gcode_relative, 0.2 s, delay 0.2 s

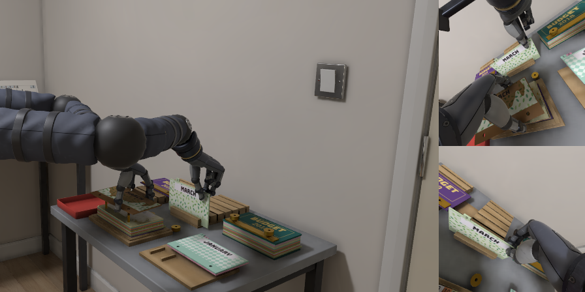R 674 -132 95, 3 4 -100, 98 19 3, 0, tips 14 41 124, 22 53 125, 5 54 125, -10 43 56, -22 42 51. L 498 -78 81, 2 0 -100, -93 -36 -2, 91, tips 14 6 124, 24 -100 125, 7 -101 126, -10 -42 56, -22 -41 51. Base. Camera 104 -1150 482, 50 84 -21, 86 -51 4

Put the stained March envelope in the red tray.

T2 G91 G1 X0.0 Y0.0 Z0.0 A0.0 B0.0 C0.0 S76.4
